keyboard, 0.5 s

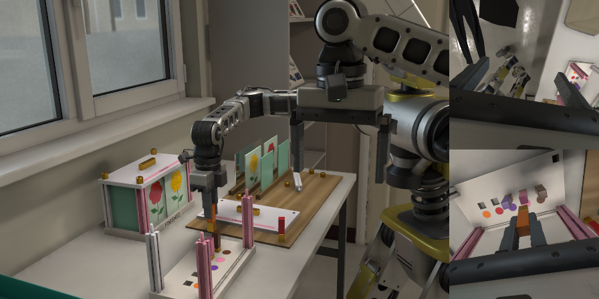R -55 467 1051, 1 100 0, 45 0 89, 17. L 157 213 617, 0 100 0, -86 0 51, 110. Base. Camera 626, -1 28 96, 100 4 0

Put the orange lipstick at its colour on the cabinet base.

R> a48 f36 s93 q2 x17
